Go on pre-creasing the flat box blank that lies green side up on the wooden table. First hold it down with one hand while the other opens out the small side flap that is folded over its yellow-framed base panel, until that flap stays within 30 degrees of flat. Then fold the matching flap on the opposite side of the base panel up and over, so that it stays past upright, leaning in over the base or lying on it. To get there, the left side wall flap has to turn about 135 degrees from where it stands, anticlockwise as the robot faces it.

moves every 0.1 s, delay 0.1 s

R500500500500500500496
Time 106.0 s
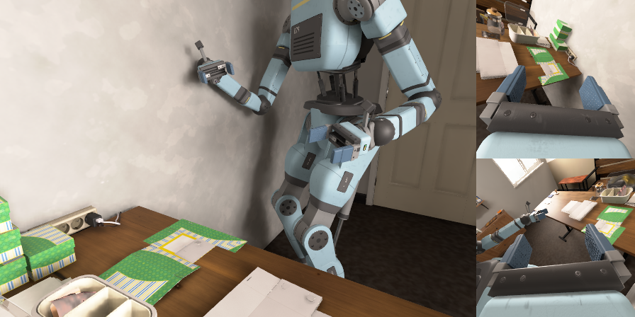C516 R484496515535516408409528470094e529534622 L553542426406513469466470589094e667521510

R499499497 L496498499501499498500
R497498492500501501500 L489493497502498495500e516490465
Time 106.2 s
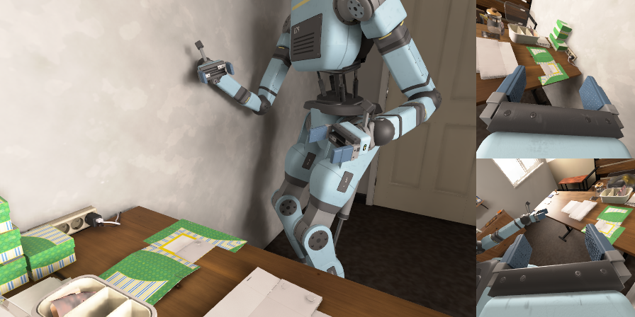C516 R484496515535516408409528470093e529534622 L553542426406513468466470589094e667522510

R496498488500502502500 L484490496502498494500e514491460
R496498486500503502493 L482488497502498494500e495505483
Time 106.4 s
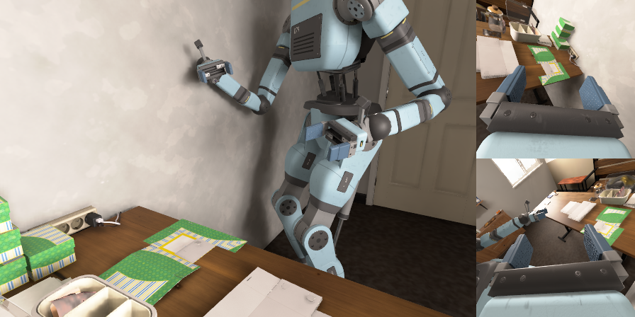C516 R483496513534516407408527471090e528534621 L550540425407518467463470588094e671519503

R494497483500503502500 L478483496503497492500e462529519
R492496482500503502500 L474481495503496489500e440541532
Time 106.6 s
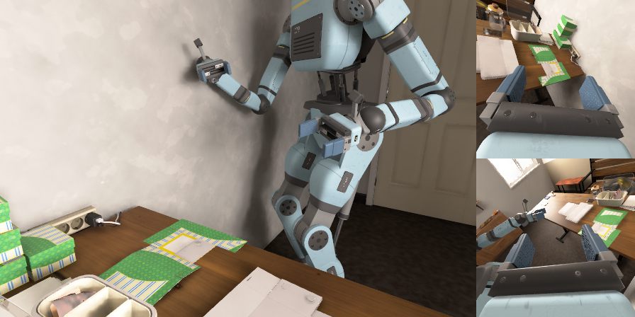C516 R482495509532517407407526473083e528533619 L546537424409523466461470587094e670520498

R491496480500504503494 L471481493504495488500
R491496474500505504500 L466479491505494486500
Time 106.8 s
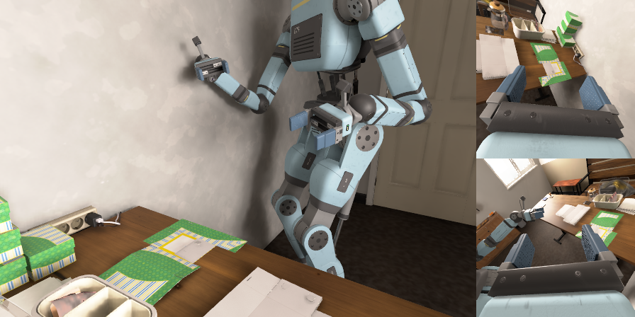C516 R480494505529517406406524475077e526532616 L539532423412532464455471585094e657529505

R491494469500505504494 L463475490506494484500
R490494469500505504500 L461473491506494484500
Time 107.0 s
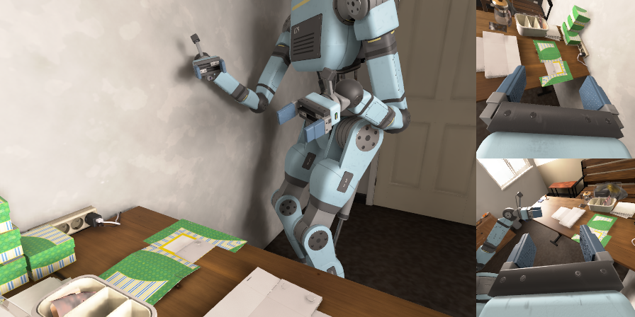C516 R479493499525518405405521479071e525530612 L531527421418543462448473581094e641537506

R490495474500505504494 L465475492505494485500e439514462
R493497483 L477481494503496490500e481502447
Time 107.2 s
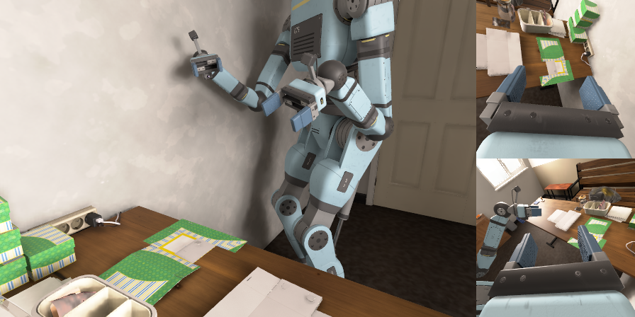C516 R476492492521519404403518482065e524528607 L523521419425554461442476577094e624543501

R497497490500502501500 L488489496502498494500e520491433
R500498492 L492493497502498496500e538478417
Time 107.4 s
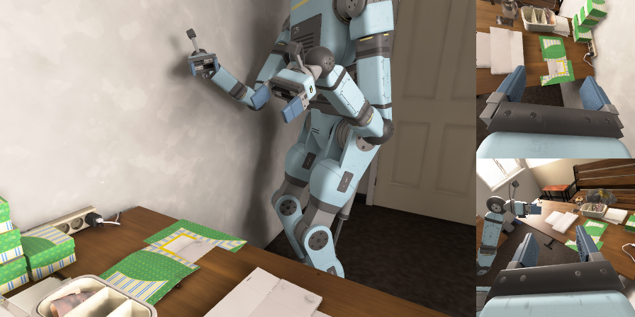C516 R475491489519519404403517484065e523526604 L518518418430559460438478575094e618544489

R499498493500501501500 L492495499502499496500e536469413
R497499493500502501500 L491496500502499496500e515477441
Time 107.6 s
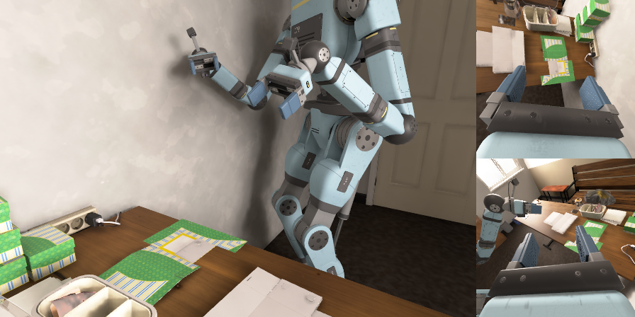C516 R475491487518519404403516485065e522526602 L517516417433562459436479574094e626539472

R496499493500502501500 L490495499501499496500
R497499494500501501500 L490493499501499496500
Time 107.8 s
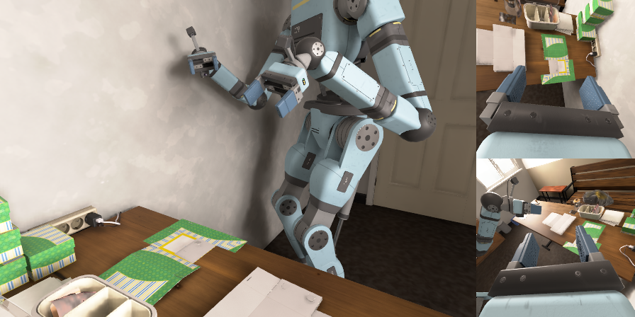C516 R474491485517520403402516486065e522525601 L515515417435565459434480573094e630534458

R497498492500501501493 L490492499502499496500
R494496484500503503500 L480486496504498492500e460494471
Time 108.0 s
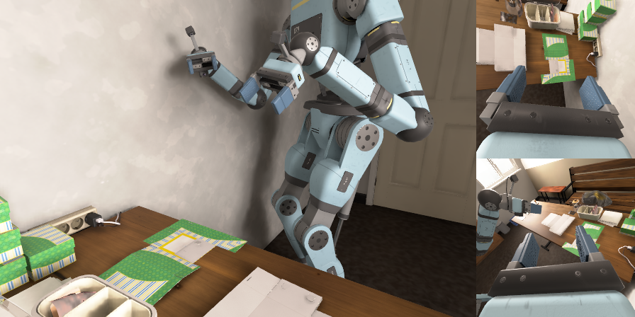C516 R474490484516520403402515487065e522524600 L512513417438567459433482572094e626533454

R491495474500504504487e489488487 L467477493505496486500e443479445
R489495469501505503500e484483488 L460473492505494484500e439460430
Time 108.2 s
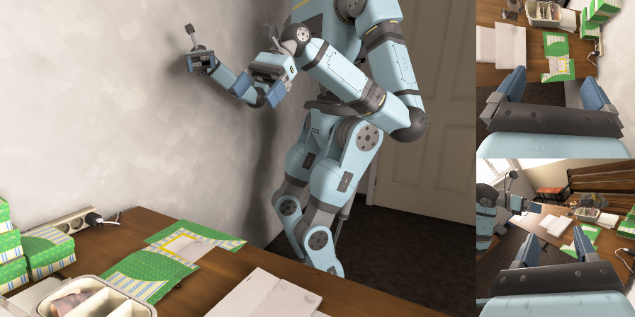C516 R472489480513520403401512489052e521523598 L507509416444573461430484570094e619532448

R488495470501505504494e480481491 L461472491506493484500e441449433
R490494472500505504500e484482488 L464471492506494484500e442446445
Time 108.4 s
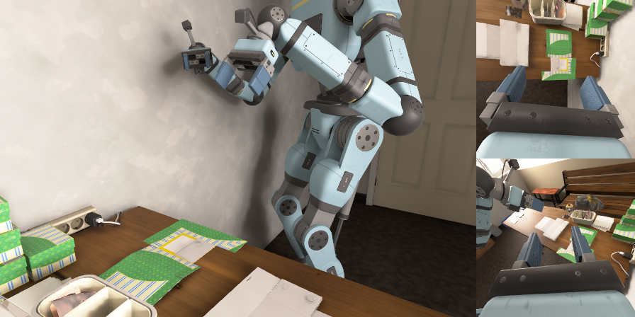C516 R470488472509521403401510493046e517519595 L498504413456581461425491565094e605524433

R491493473500505504494e487482486 L465470493506495484500e443447459
R490493472500505504500e488480485 L464471493506495485500e445448471
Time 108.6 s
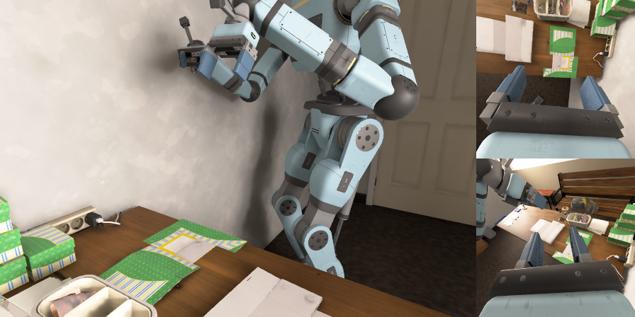C516 R468487466505521402400507497040e514515592 L490497411468587463421497561094e592512420

R489495472500505504496e484477488 L463473493506494485500e446450480
R491496475500505503500e487480489 L467476494505495487500e455452485
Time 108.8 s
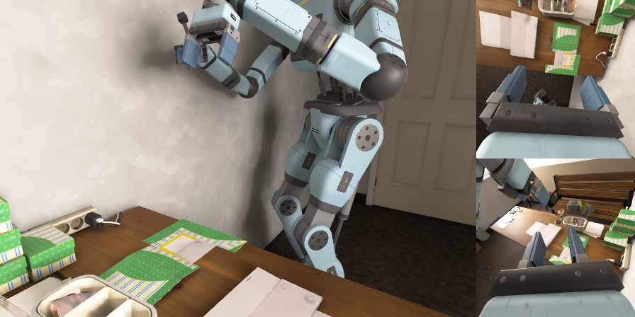C516 R466485459500521402400503500036e511510588 L482490409481592466418504558094e580500413

R492496480500504503500e490483490 L473479496505496490500e468451485
R496496488e493488494 L485486498503498494500e483465489
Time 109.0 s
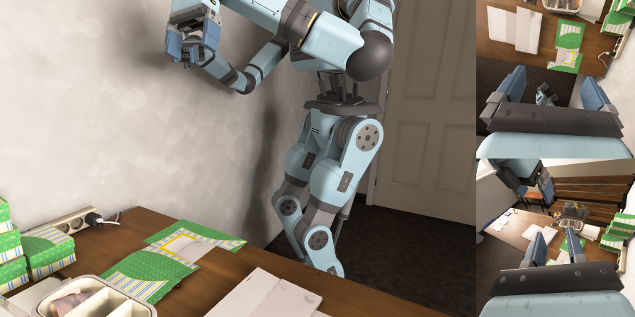C516 R464485454497521402400501504036e508506586 L475485408491594468417511555094e569489409

Re497495499 Le495486496
L499500502
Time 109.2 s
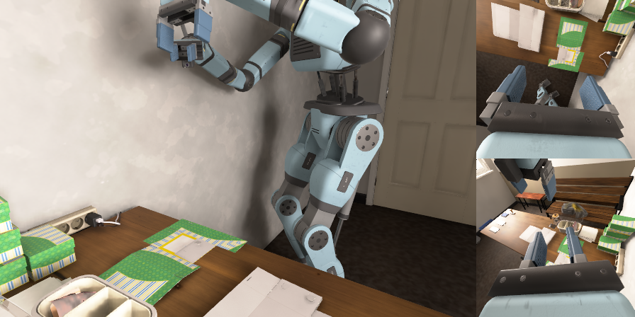C516 R463484452496521402400500505036e506503584 L473483407496595470416513553094e565481406

L499501501
hold
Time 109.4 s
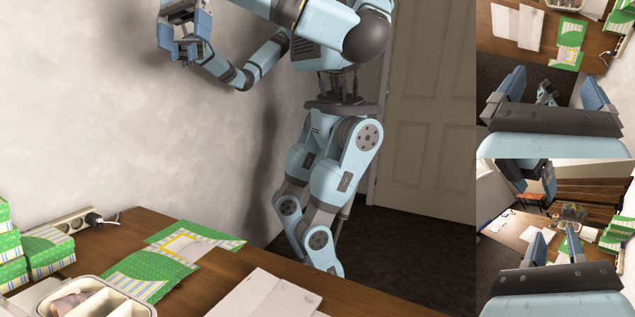C516 R463484452496521402400500505036e506502584 L473483408495595470417513554094e565480406

L499501501501500500500
R500501500
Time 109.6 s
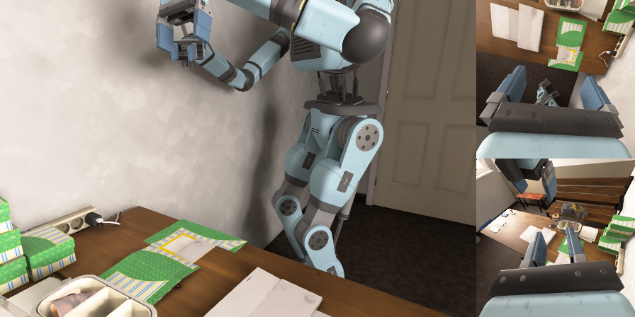C516 R463484452495521402400500505036e506502584 L473483408495595470417512554094e565480406

R500504500e500504500 L500503500e500503500
R500508500e500509500 L500508500e500508499
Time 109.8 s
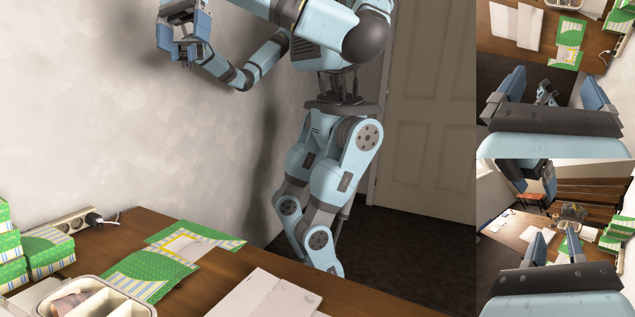C516 R463484452496521402400500505036e506502584 L473483408495595471417512554094e565480406

R500513500e500514500 L500514500e500513500
R499518500e500518500 L499518499e500517500
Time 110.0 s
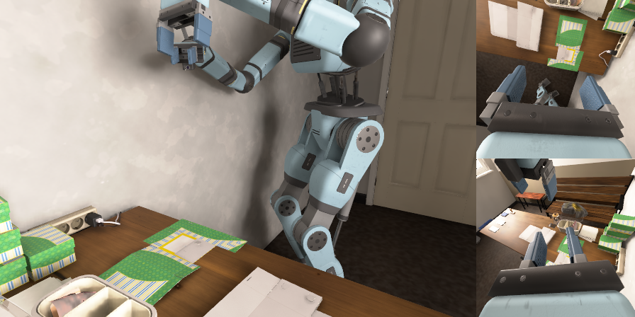C516 R463487452495521402400500505036e506504584 L473486408495595471417512554094e565482406

R500522500e500521500 L500522499e500521500
R500526500e501523501 L500526500e501523500
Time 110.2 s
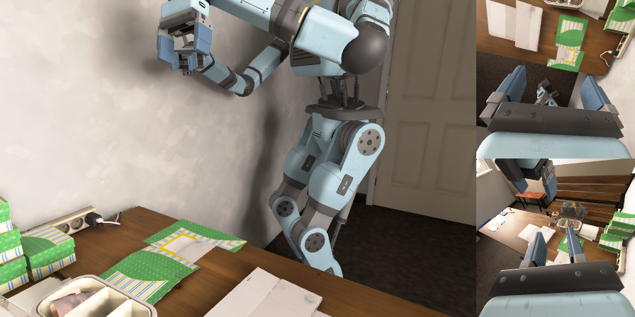C516 R463491452496521402400500505036e506508584 L472490408495595471417512554094e565486406

R500524500e501522500 L500525500e501522500
R500522500e501521500 L500522500e501521500
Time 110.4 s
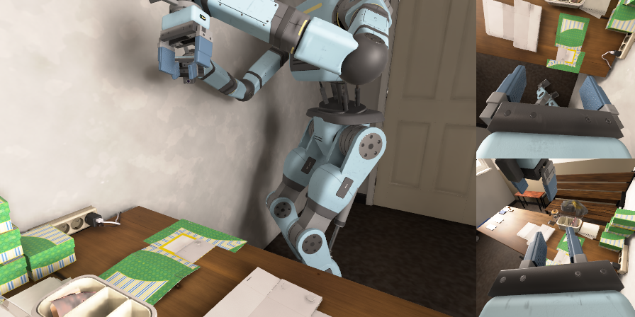C516 R463497452496521402400500505036e506513584 L473496408495595471417512554094e565491406

R500519500e500520500 L500519500e500520500
R500519500e500520500 L500519500e499520500
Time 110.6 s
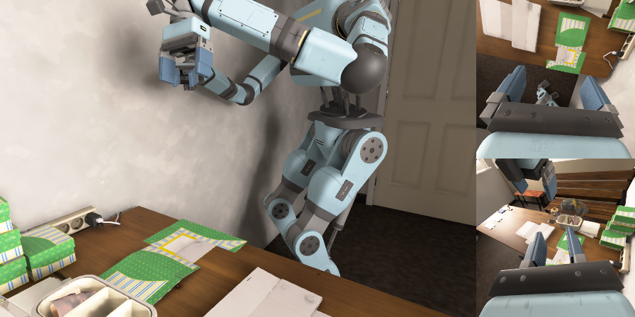C516 R463502452496521402400500505036e506518584 L473501408495595471417512554094e565496406

R500520500e500520500 L500520500e500520500
R500521499e500520500 L500521500e500520500
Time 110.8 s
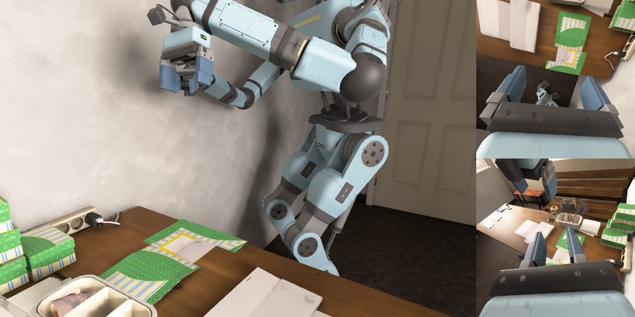C516 R463506452496521402400500505036e506523584 L473505408495595471417512554094e565500406

R500520500e500520500 L500520500e500520500
R500520500e500520500 L500520500e500520500
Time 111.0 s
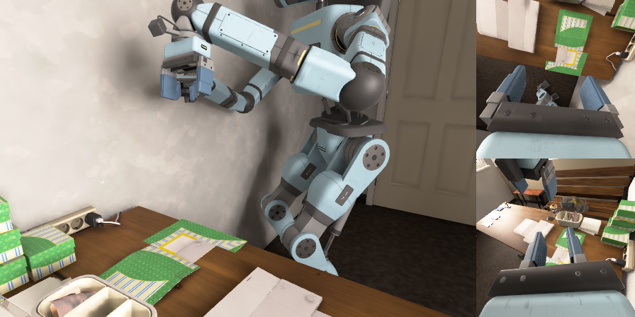C516 R463511452496521402400500505036e506527584 L473510408495595471417512554094e565505406

R500521500e500520501 L500520501e500520500
R500519500e500520500 L500519500e500520500
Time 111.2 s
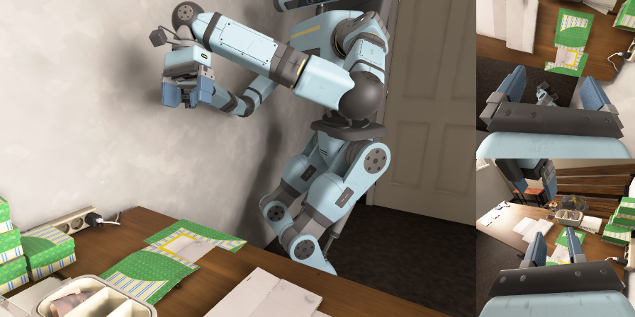C516 R463515452496521402400500505036e506532584 L473515408495595471417512554094e565509406

R500519500e500520500 L500519500e499520500
R500519500e500520500 L500520500e499520500
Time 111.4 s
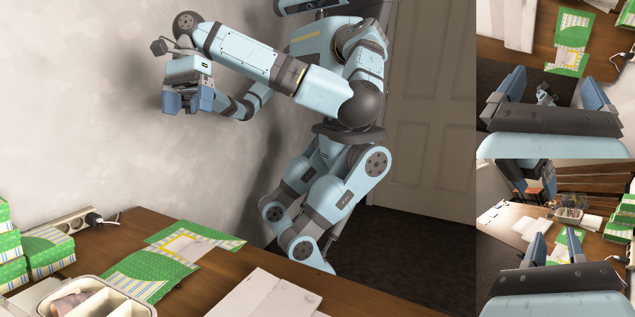C516 R463520452495521402400500505036e506536584 L473519408495595471417512554094e565514406

R500520500e500520500 L500521500e500520500
R500521500e500520500 L500520500e500520500
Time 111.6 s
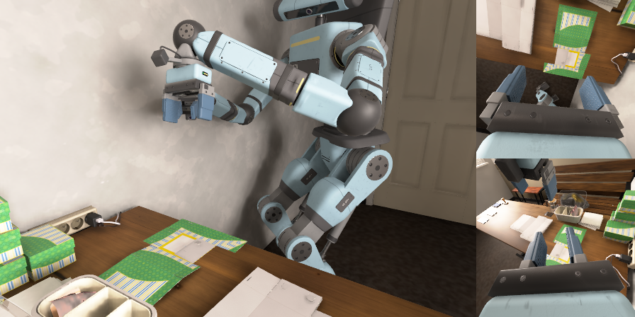C516 R463524452495521402400500505036e506541584 L473523408495595471417512554094e565518406

R500520500e500520500 L500519500e500520500
R500519500e500520500 L500519500e499520500
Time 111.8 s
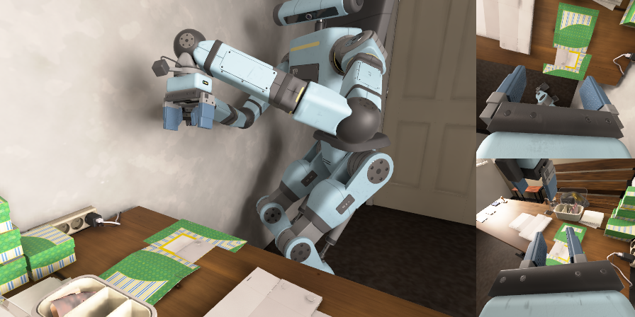C516 R463528452496521402400500505036e506545584 L473527408495595471417512554094e565523406

R500519500e500520500 L500520500e500520500
R500518500e499519500 L500518500e499519500
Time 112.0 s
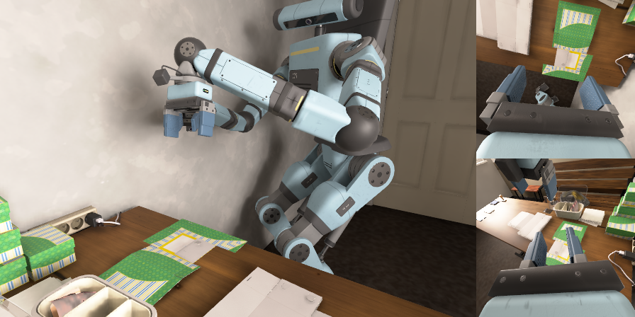C516 R463533452496521402400500505036e506550584 L473532408495595471417512554094e565527406

R500514500e498517500 L500513500e498517500
R500508500e499512500 L500508500e498511500
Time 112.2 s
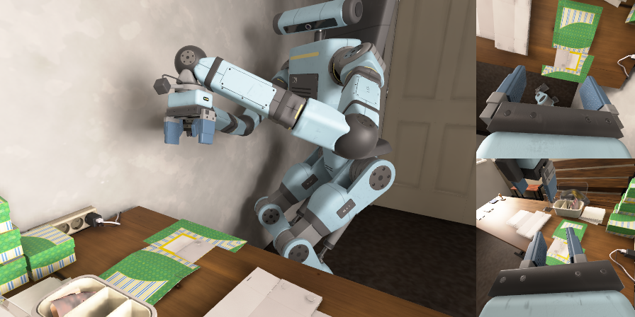C516 R463537452496521402400500505036e506554584 L473536408495595471417512554094e565532406

R500503500e500505500
hold
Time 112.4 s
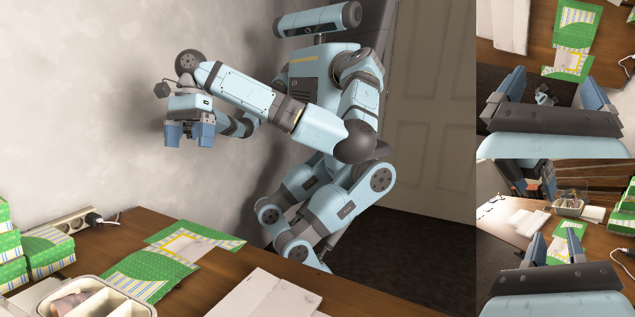C516 R463538452495521402400500505036e506557584 L472537408495595471417512554094e565535406

hold
hold
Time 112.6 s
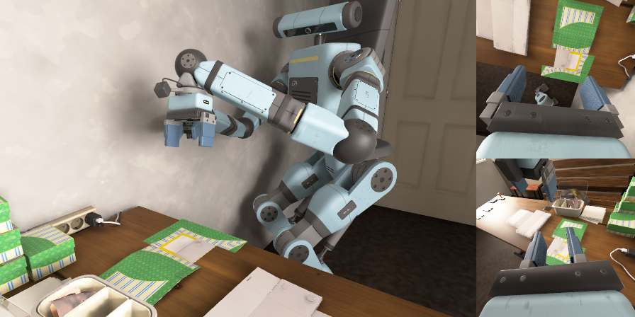C516 R463538452495521402400500505036e506557584 L473537408495595471417512554094e565535406

hold
R500503500 L500504500
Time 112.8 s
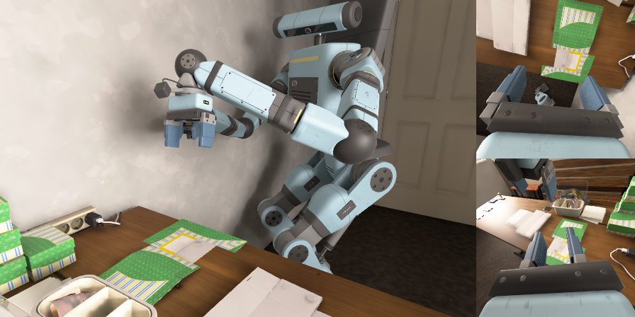C516 R463538452496521402400500505036e506557584 L473537408495595471417512554094e565535406

R500508500e500507501 L500508500e500508500
R500513500e500514501 L500513500e499514500
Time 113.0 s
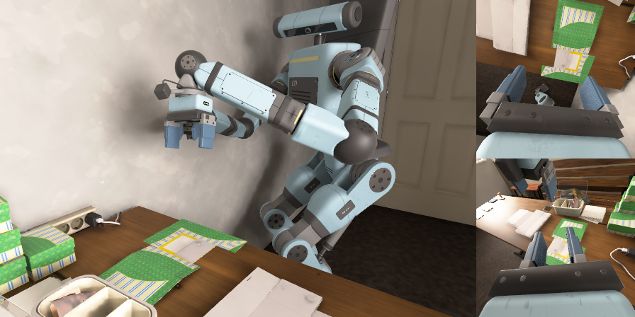C516 R463539452496521402400500505036e506557584 L473538408495595471417512554094e565535406

R499518500500501500500e500518500 L499517500e499518500
R500521500e501520500 L499521500e500519500
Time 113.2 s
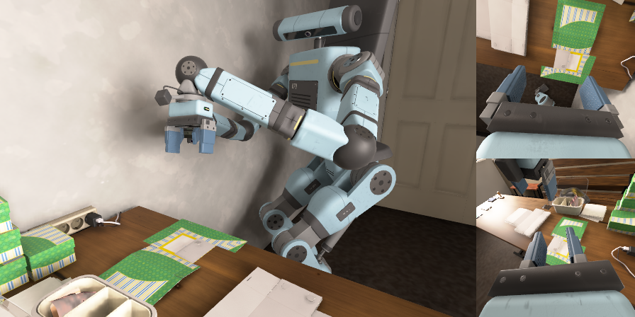C516 R463542452495521402400500505036e506560584 L473541408495595471417512554094e565538406

R500525500e502522500 L500525500e502521500
R500524500e501521500 L501524500e502522500
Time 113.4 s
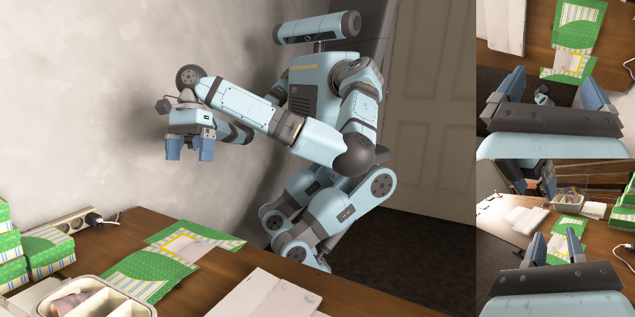C516 R463548452495521402400500505036e506565584 L472547408495595471417512554094e565542406

R500521500e500520500 L500521500e501520500
R500519500e500519500 L500520500e500519500
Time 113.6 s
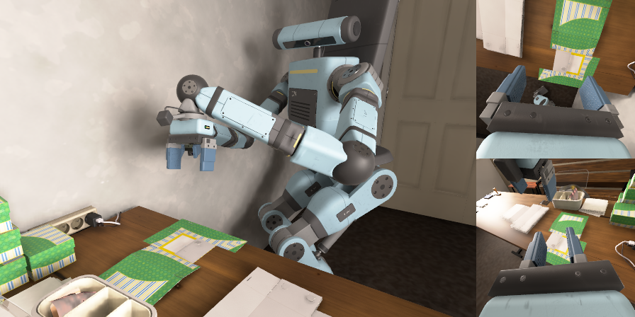C516 R463553452495521402400500505036e506570584 L473552408495595471417512554094e565547406

R500518500e500519500 L500518500e500519500
R500519500e500519500 L500519500e500519500
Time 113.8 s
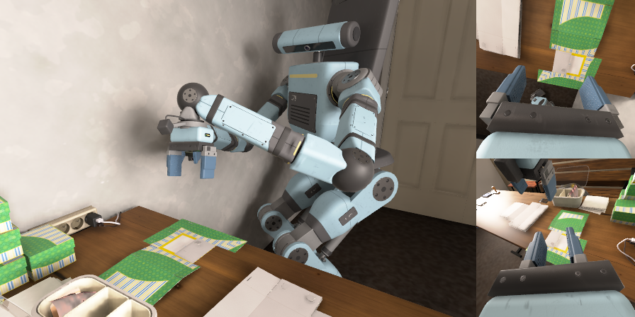C516 R463558452495521402400500505036e506574584 L473557408495595471417512554094e566551406

R500519500e500519500 L500519500e500519500
R500518500e499519500 L500518500e500519500
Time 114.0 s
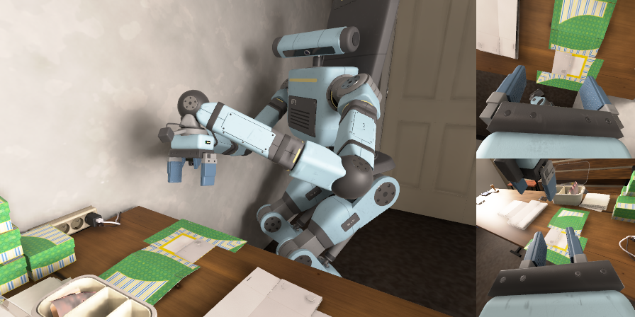C516 R463562452495521402400500505036e506578584 L473561408495595471417512554094e565556406

R500519500e499519500 L500519500e500520500
R500519500e500519500 L500520500e500520500
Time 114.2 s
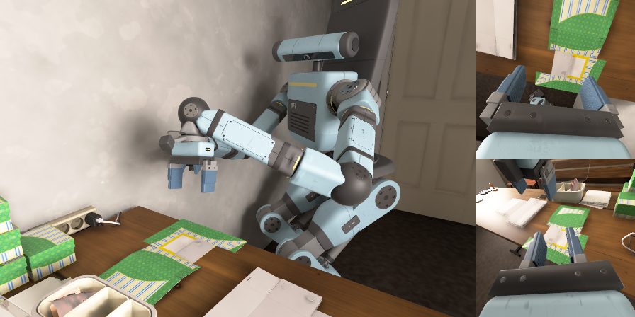C516 R463566452495521402400500505036e506582584 L473565408495595471417512554094e565560406

R500520500e500520500 L500520500e500519500
R500520500e500520500 L500520500e500520500
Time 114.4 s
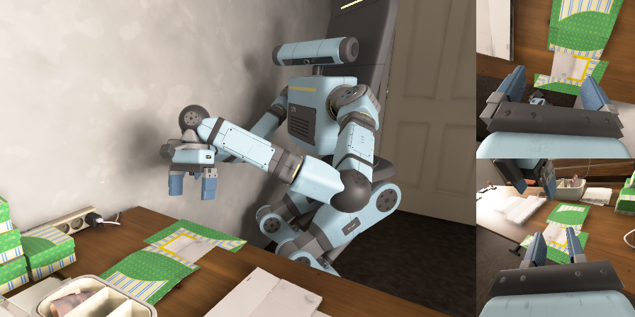C516 R463570452495521402400500505036e506587584 L473570408495595471417512554094e565564406

R500519500e500520500 L500519500e499520500
R500520500e500520500 L500520500e500520500
